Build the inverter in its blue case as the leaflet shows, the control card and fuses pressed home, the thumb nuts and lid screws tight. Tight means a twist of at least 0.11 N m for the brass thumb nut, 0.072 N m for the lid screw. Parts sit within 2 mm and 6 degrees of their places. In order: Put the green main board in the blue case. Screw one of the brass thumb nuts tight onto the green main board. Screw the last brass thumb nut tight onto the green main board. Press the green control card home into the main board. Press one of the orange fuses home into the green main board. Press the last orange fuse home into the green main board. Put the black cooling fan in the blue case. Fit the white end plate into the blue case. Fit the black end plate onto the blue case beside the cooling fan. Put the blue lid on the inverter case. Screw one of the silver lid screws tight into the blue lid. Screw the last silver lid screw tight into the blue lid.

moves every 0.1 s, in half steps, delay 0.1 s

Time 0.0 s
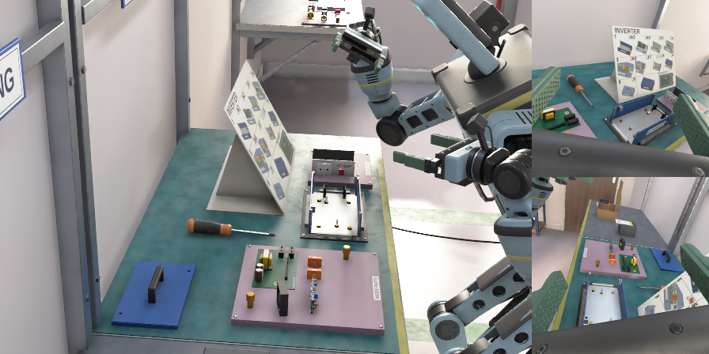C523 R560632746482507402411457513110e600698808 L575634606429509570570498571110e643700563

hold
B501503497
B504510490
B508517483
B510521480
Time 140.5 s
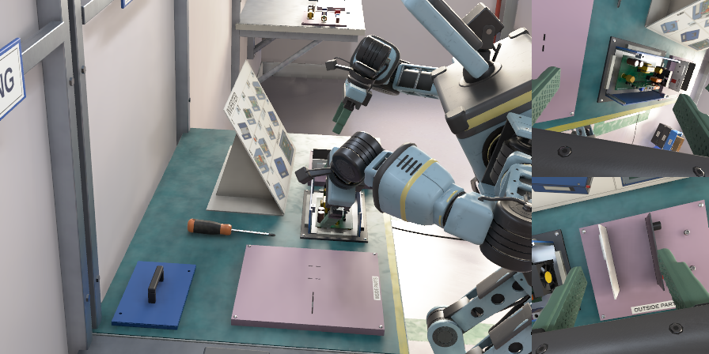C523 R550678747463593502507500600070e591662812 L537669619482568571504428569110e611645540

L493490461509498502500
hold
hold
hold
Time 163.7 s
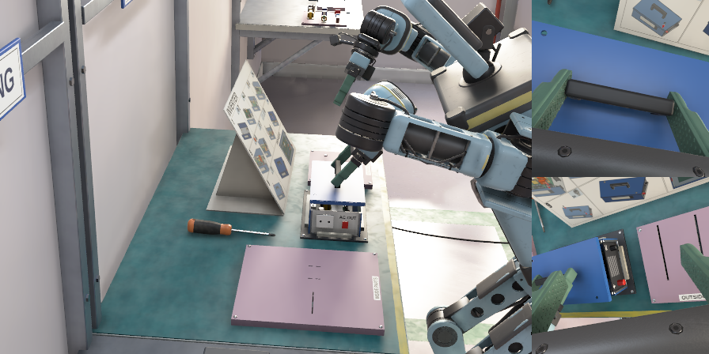C523 R549660742456584469506538592110e609639823 L547688689441580505506499600090e552626617

L499518502
L500514500
L500508500
hold
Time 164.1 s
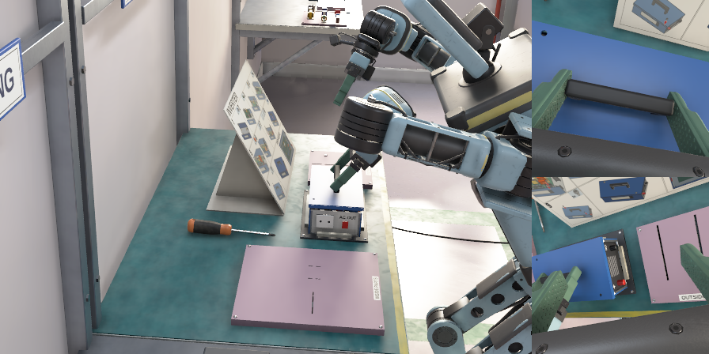C523 R549660742456584469506538592110e609639823 L546691689441580505507499600090e551628617

hold
hold
L500504500
L500510500
L500514500
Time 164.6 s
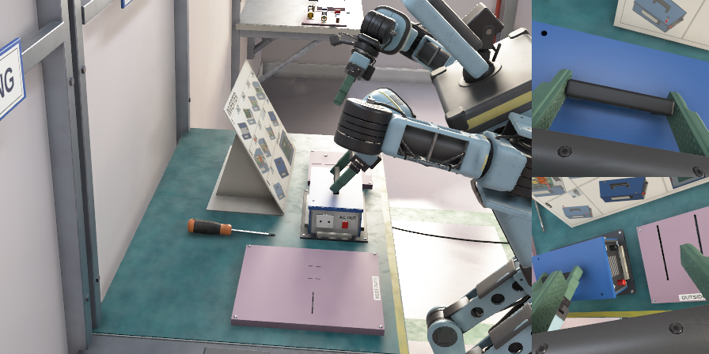C523 R549660742456584469506538592110e609639823 L546693689440580505507499600090e551629617

L500512500
L502506501
hold
L500502500499500502500
hold
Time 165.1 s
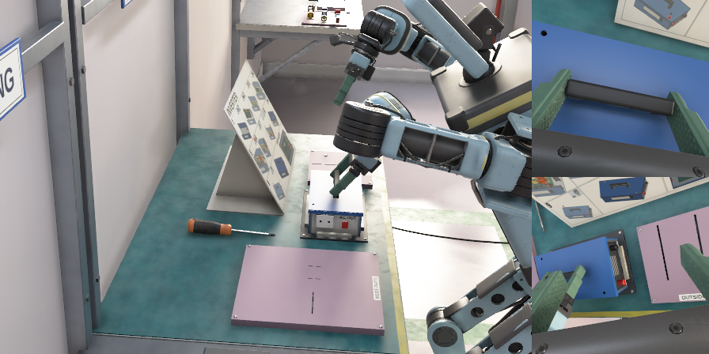C523 R549660742455584469506538592110e609639823 L546694689440580505507499600090e551630617

hold
L500502500499500502514
hold
hold
hold
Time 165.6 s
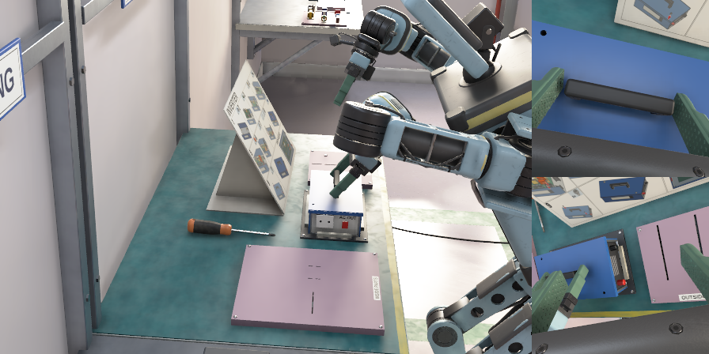C523 R549660742456584469506538592110e609639823 L547694689440580505507500600104e551630618

hold
hold
L514482499
L528460497500500500506
L529440493e511460493
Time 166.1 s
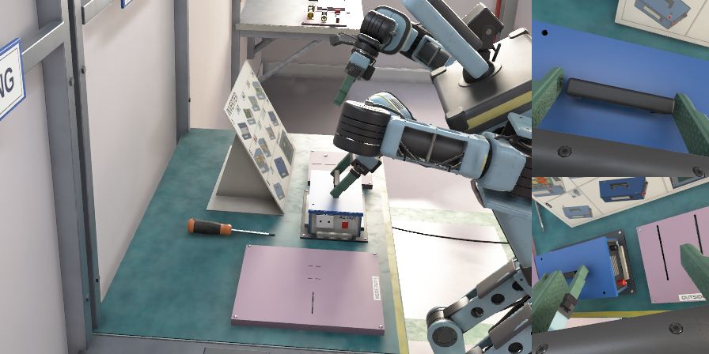C523 R549660742456584469506538592110e609639823 L548692689440580505507500600104e552628618

L521436481500500497500e513456475
L505450447499500494500e515470435
R500502503503498500460 L492472416501500493500e518490396
R507514514510480498460 L485482399501498493500e525504378
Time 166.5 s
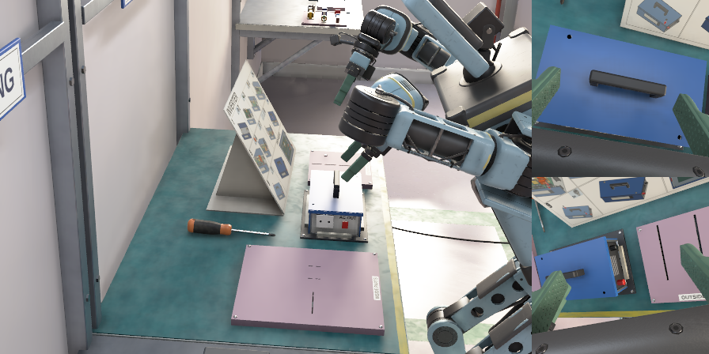C523 R549660743456584469506538592110e609639823 L551680681442581505507500600110e555621605

R514524530517458496460 L486484398499498492500e536506377
R520534548525438495460 L486482400498500493500e548506379
R524542556531426494460 L486482400498500493500e558510379
R526544560534420494463 L485484399499500492500
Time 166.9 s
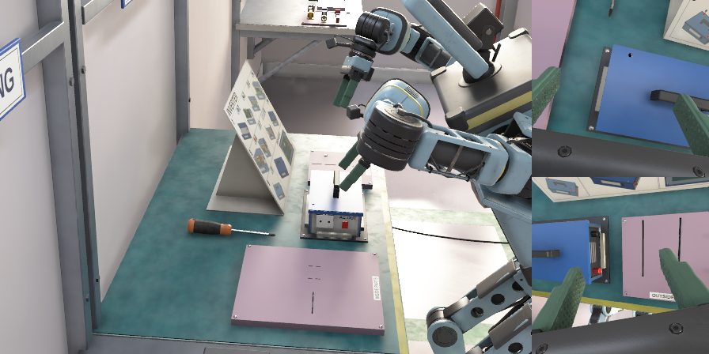C523 R553666750469590469474524594058e614642825 L548676659446584504507500600110e565623578

R526544563535418492500 L485484399499500492500
R525544564535418492500 L485482399499498492500
R523546566535418492500 L485482399498498493500
R523554566535420492500 L485484399498500493500e589528420
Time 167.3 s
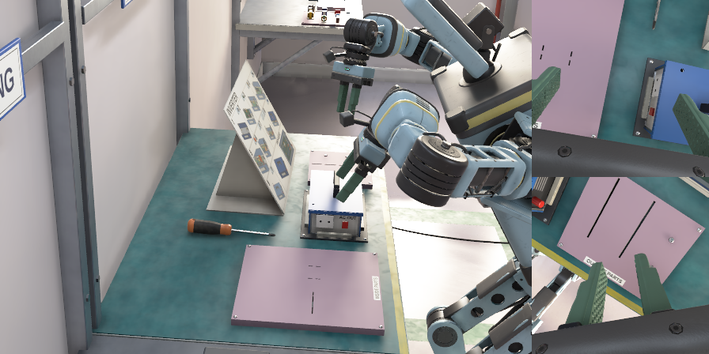C523 R558676764490598481425505566029e616645826 L545673637451587504507500600110e582630556

R520564561532426493500 L486482400499500494500e588524438
R514576546522446495500 L487482399501500493500
R508582528513468497500 L486484400499500492500
R504572511506484499500 L487486415498500493500
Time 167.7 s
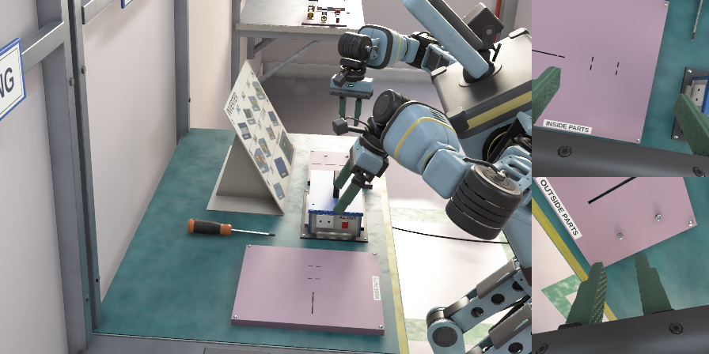C523 R562690775500600498403500525029e619649827 L542669615455589504507499600110e600636544

R500556503e503504500 L491488436498500496500
R500530500e504502501 L495494465
L497498487
R500502500
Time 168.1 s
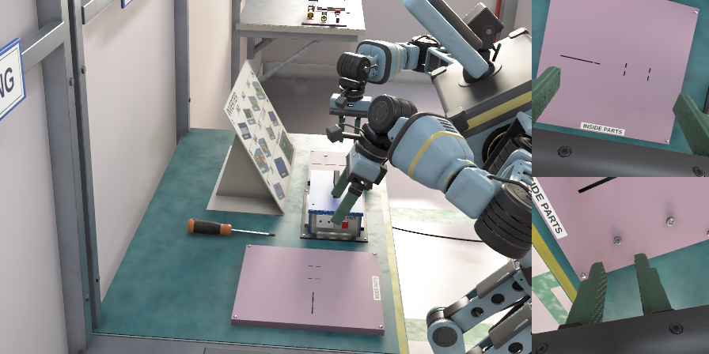C523 R562700776500600500402500520029e620650827 L540667604458591503507500600110e606639542

hold
R500500500
hold
R499512494500500500492
R496532483
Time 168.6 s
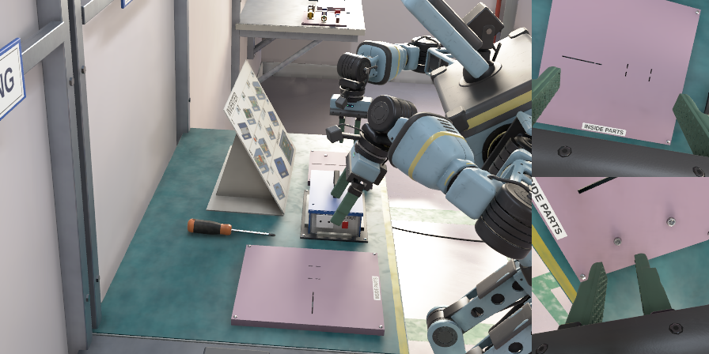C523 R562700776500600500402500521029e619650827 L540667604458591503507500600110e606639542

R497546479
R499544486
R499530494
R500512500
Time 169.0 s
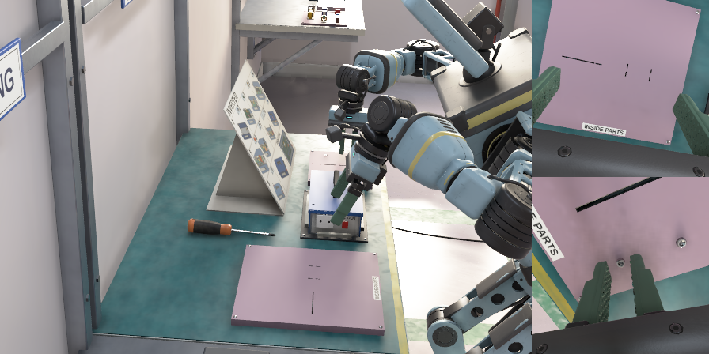C523 R561709773500600500402500521021e617653826 L540667604458591503507500600110e606639542

hold
R500500500500500500479
hold
hold
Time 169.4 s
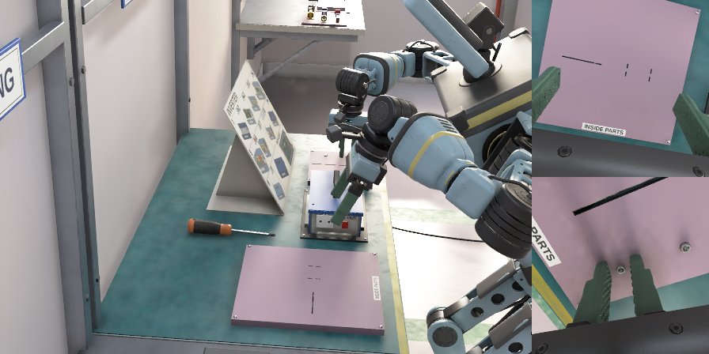C523 R561710773500600500402500521008e617653826 L540667604458591503507500600110e606639542

hold
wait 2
R500484500
R500462500
R500440500
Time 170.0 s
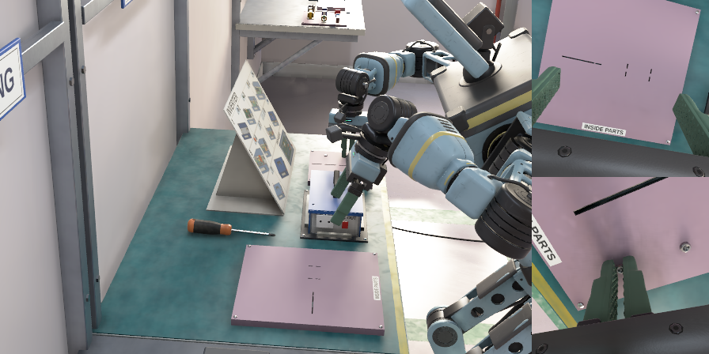C523 R561708773500600500402500521008e617652826 L540667604458591503507500600110e606639542

R498424499e491474498
R498408493501492498500
R501404483501480498500
R499426463500456500500
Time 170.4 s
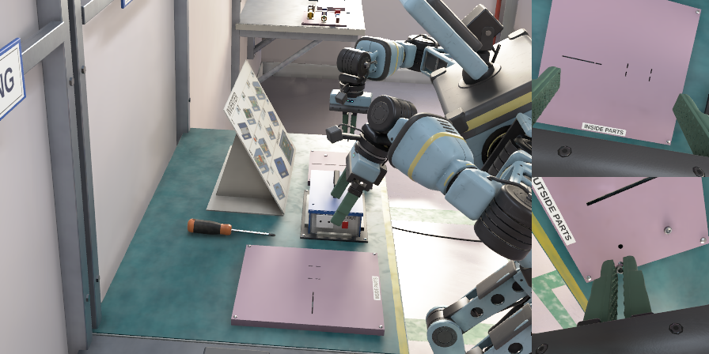C523 R561690772500600500401500516008e614647825 L540667604458591503507500600110e606639542

R499456448500436500500
R500480438500426500500
R500494438500426500500
R500500438500426500500e449494474
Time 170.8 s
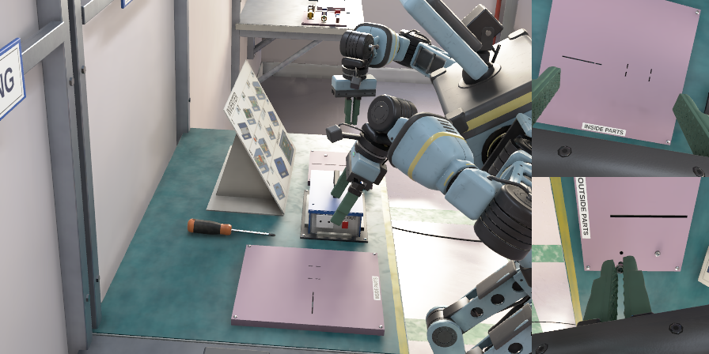C523 R561681760500600500405500469008e603645820 L540667604458591503507500600110e606639542

R500502438498426499500e450494472
R500502438498426499500e449498468
R501502439500426500500e448500465
R501500439500426500500
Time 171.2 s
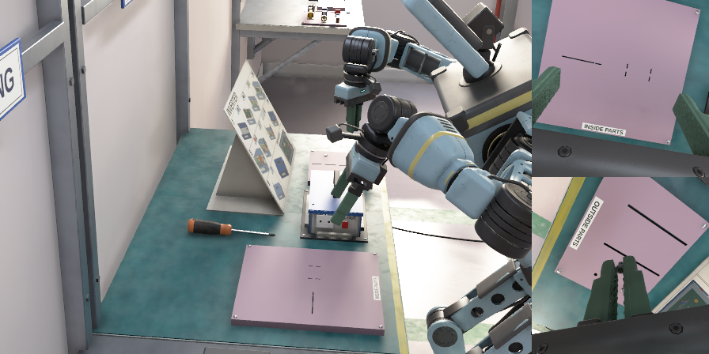C523 R561682747500600500436500423008e591644813 L540667604458591503507500600110e606639542

R500500438498426499500
R500500438498426499500
R500500438499426502500
R501500439499426502500e455496450
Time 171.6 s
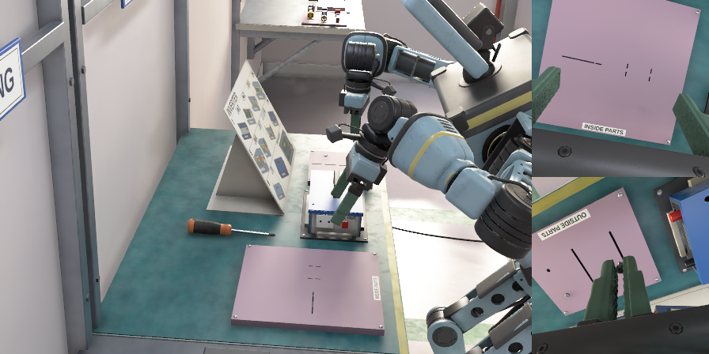C523 R561681733500600500486500401008e580645804 L540667604458591503507500600110e606639542

R501500439500426500500e461474453
R501500439500426500500e464474452
R500502438500426500500e462490448
R500510438498426499500
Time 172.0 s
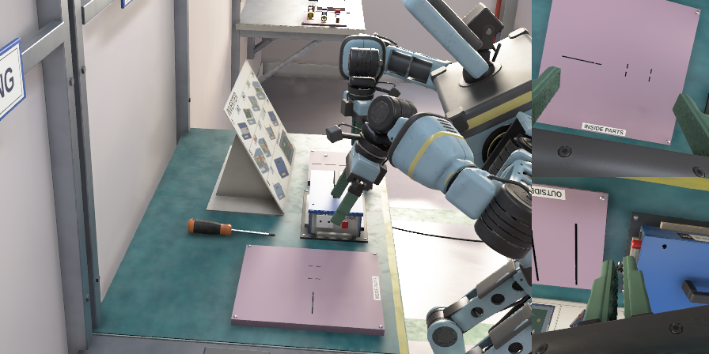C523 R562681719500600500541500409008e572641793 L540667604457590503507500600110e606639542

R500520443498432499500
R501532462500452500500
R501544480500476500500
R501530493499490502500
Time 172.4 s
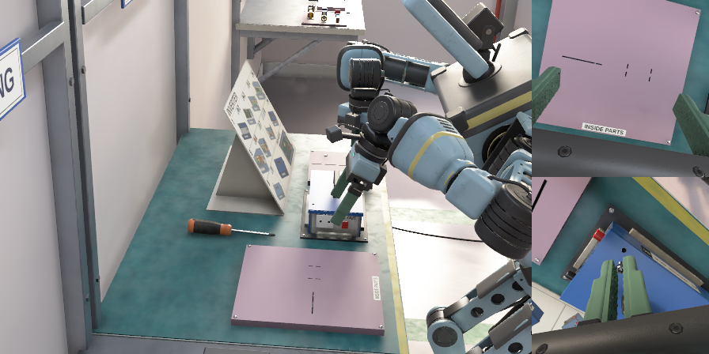C523 R562687709500600500575500434008e567646785 L540667604458591503507500600110e606639542

hold
hold
hold
R499514502
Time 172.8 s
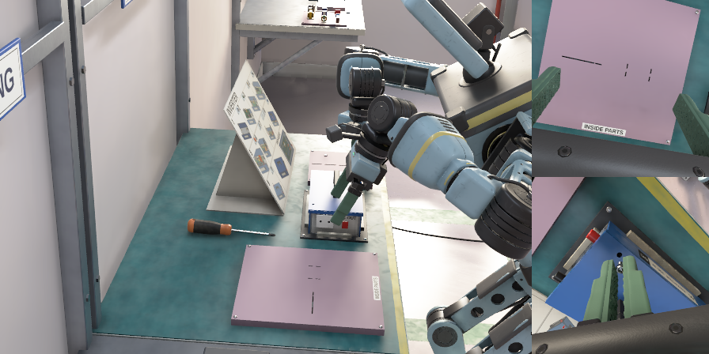C523 R562690709500600499577500436008e567647785 L540667604458590503507500600110e606639542

R499526504501500498500
R500520503
hold
hold
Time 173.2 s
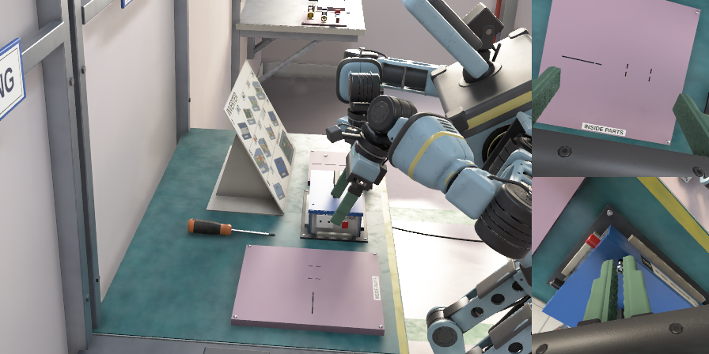C523 R562693709501600500577500436008e567649785 L540667604458591503507500600110e606639542

R500506500
R500512500502500501500
R501514498
R501512498
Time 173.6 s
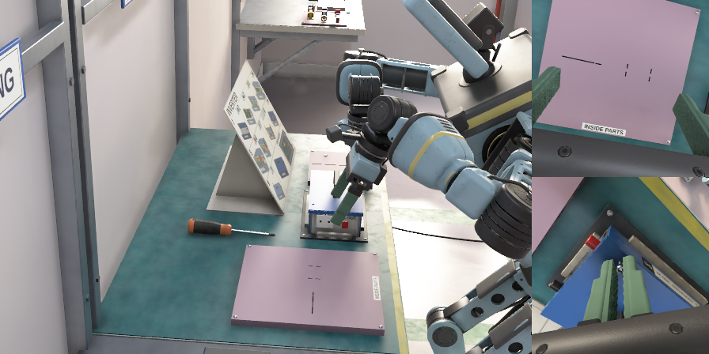C523 R562695709500600501577500436008e567650785 L540667604458591503507500600110e606639542

R500508500
hold
hold
R500504500500548500500e500494500
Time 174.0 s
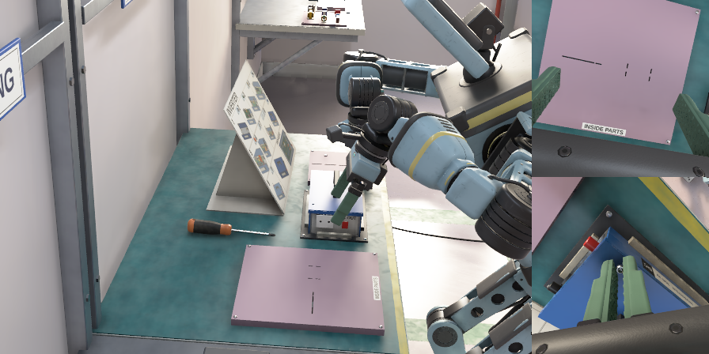C523 R562696709500600501577501436008e567650785 L540667604458590503507500600110e606639542

R500502500500596500500
R500502500500614500500
R500502500500616503500
R500502500500616503500e500492497
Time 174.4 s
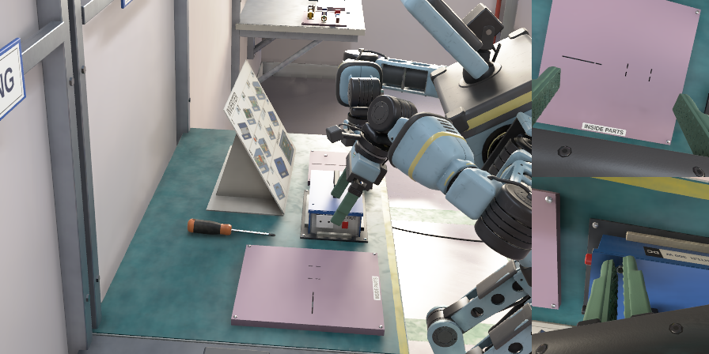C523 R562696709500600501510501401008e567649785 L540667604458590503507500600110e606639542

R500502500500616500500
R500502500500616500500
R500502500499616502500
R500502500499616502500e502496501
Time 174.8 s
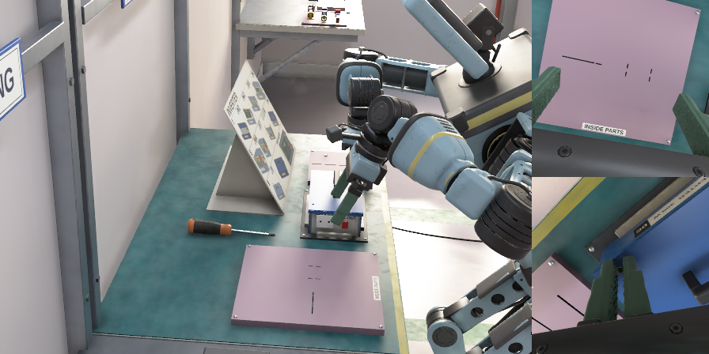C523 R562696708500600500431500428008e567648785 L540667604458590503507500600110e606639542

R499502502500614500500
R500502503500614500500
R500502503500616500500e503492505
R500502503502616501500
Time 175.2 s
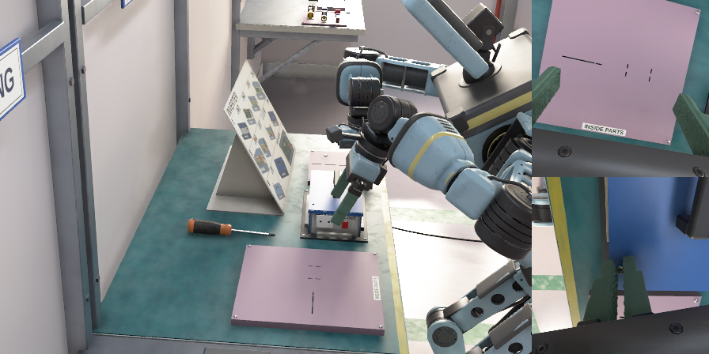C523 R562696708500600499400500505008e567647785 L540667604458591503507500600110e606639542

R500502503502614501500
R502502501500614500500
R502502501500616500500e500494500
R502502501500616500500
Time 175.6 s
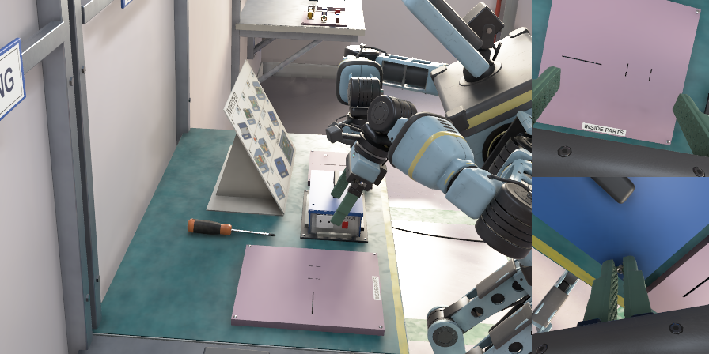C523 R561696709500600499439500579008e567646785 L540667604458591503507500600110e606639542

R502502501502614501500
R502502501502614501500e500490500
R502502501500614500500
R502502501500616500500
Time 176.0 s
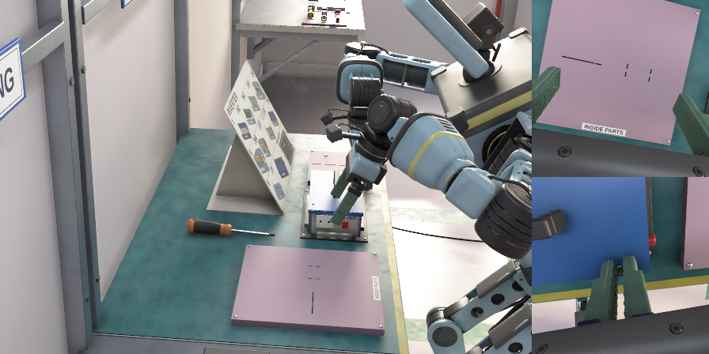C523 R561696709499600500519500598008e567644785 L540667604458590503507500600110e606639542

R502502501500616500500
R503502500499614502500e502490501
R503502500499606502500
R503502500500568500500
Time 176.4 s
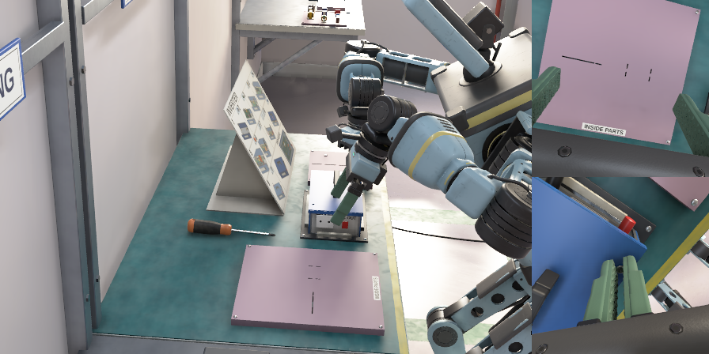C523 R561696709498600500586501551008e567643785 L540667604458590503507500600110e606638542

hold
hold
hold
R503502500500500500510
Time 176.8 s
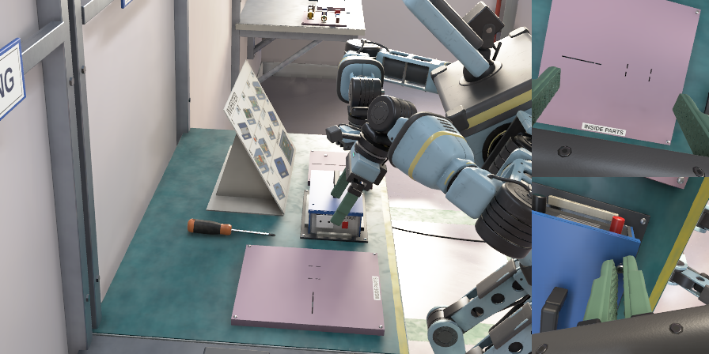C523 R561696709499600500591501541008e567643785 L540667604458591503507500600110e606638542

R503502500500500500509
R500500500
hold
R498498499501472498500
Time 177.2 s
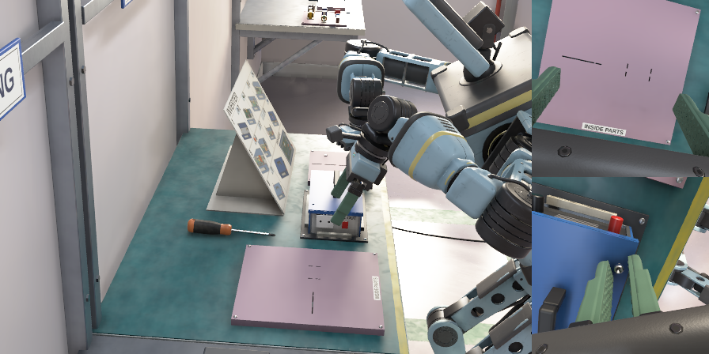C523 R562696709499600500591501541017e567643785 L540667604458591503507500600110e606638542

R498496499501426498500
R500496500498394499500
R500498500498382499500
R500500500500380500500e500502500
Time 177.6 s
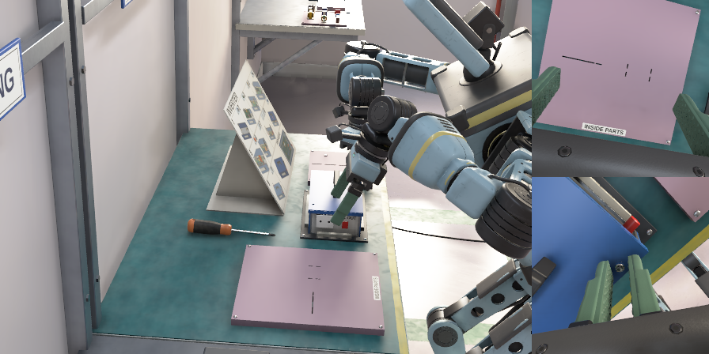C523 R562695709499600500544501590017e567645785 L540667604458590503507500600110e606638542

R500500500500382500500
R500500500501382498500
R500500500501382498500
R500500500500382500500e500502500
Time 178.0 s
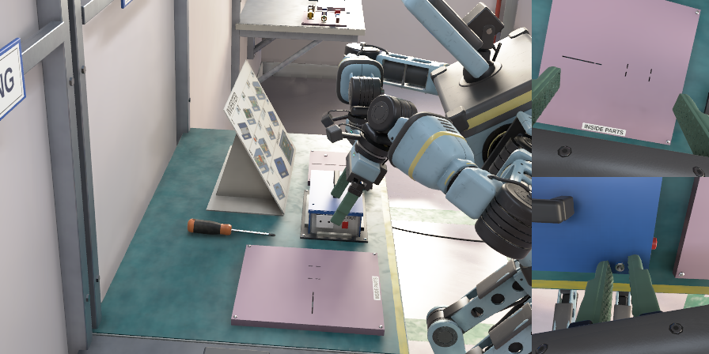C523 R562695709500600500459500591017e567646785 L540667604458590503507500600110e606639542

R500500500500382500500
R500500500501380498500
R500500500500382497500
R500500500498382499500e502502501
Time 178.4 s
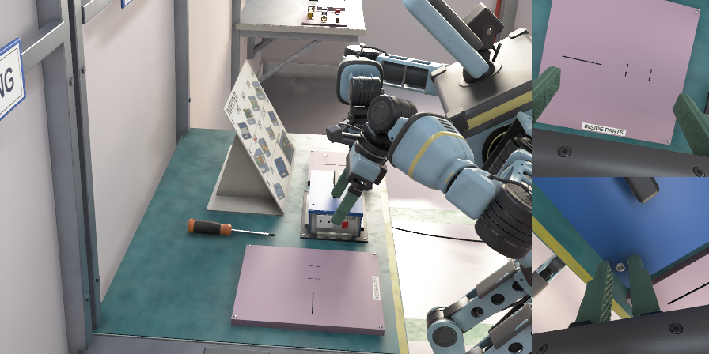C523 R562695709500600500403500526017e567647785 L540667604458590503507500600110e606639542

R500500500500382500500
R500500500500382500500
R500502500501382498500
R500500500501382498500
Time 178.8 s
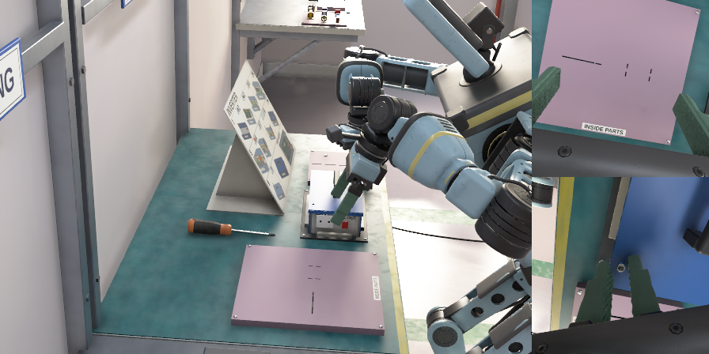C523 R562695709500600500419500442017e567648785 L540667604458591503507500600110e606639542

R500500500501380498500e498500499
R500500500500380500500
R500500500498382499500
R500500500500382497500
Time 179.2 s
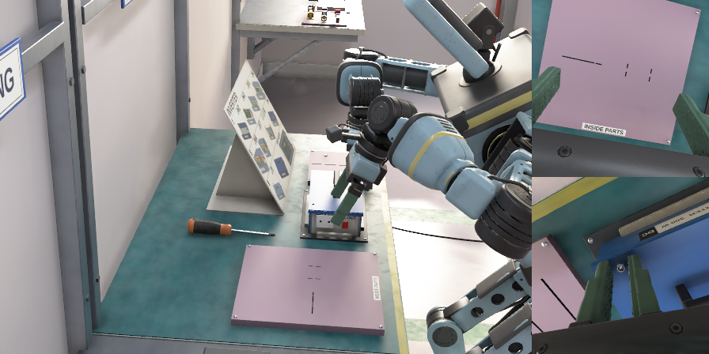C523 R562695709500600500494500400017e567649785 L540667604458590503507500600110e606639542

R500500500501382498500e498500496
R500500500500382500500
R500500500500382500500
R500500500500408500483
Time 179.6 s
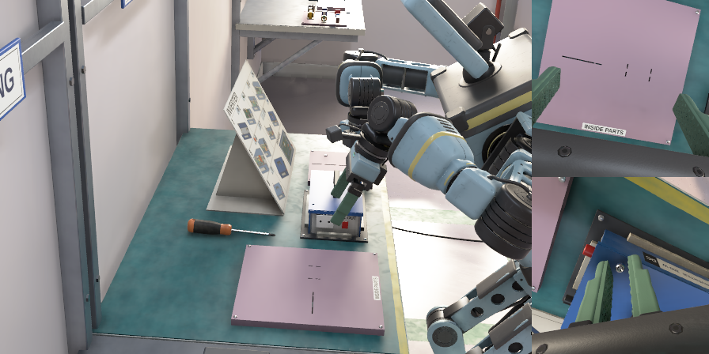C523 R562695709500600501573501432017e567650785 L540667604458591503507500600110e606639542

R500500500500454500500
hold
hold
hold
